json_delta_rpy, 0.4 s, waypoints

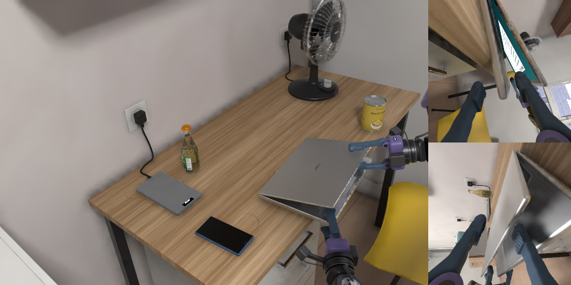R 457 -529 59, 84 50 -21, -22 -4 -97, 45. L 408 -311 2, 64 -77 1, -1 0 100, 50. Camera 80 354 743, 61 -56 -56, -71 -69 -8

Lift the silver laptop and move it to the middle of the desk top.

{"right": {"position": {"x": 2.1, "y": 6.2, "z": 1.3}, "rotation": {"roll": 0.0, "pitch": 0.0, "yaw": -1.4}}, "left": {"position": {"x": 10.5, "y": -12.5, "z": 1.2}}}
